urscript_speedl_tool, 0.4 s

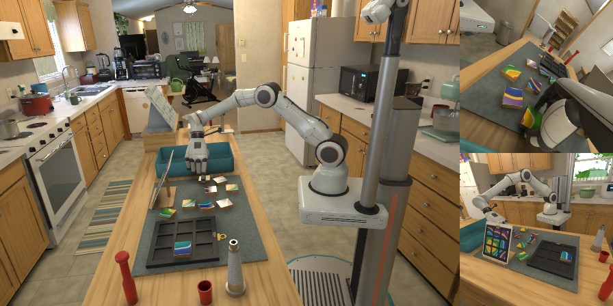R -161 658 1283, 1 100 -1, 1 -1 -100, 32, tips 21 29 177, 21 104 178, 9 62 105, -14 57 94, -30 55 84. Base. Camera 694, -2 38 92, 100 5 0

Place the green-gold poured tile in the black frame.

speedl(in_tool([-0.003, 0.024, -0.094, 0.00, 0.00, 0.20]), a=5)
rq_move(226)
set_thumb([0.003, 0.019, -0.003])
set_index([0.002, -0.016, -0.003])
set_middle([0.000, -0.002, -0.018])
set_ring([0.000, 0.000, -0.012])
set_little([0.003, 0.003, -0.014])
set_base([0.000, 0.000, 0.000])
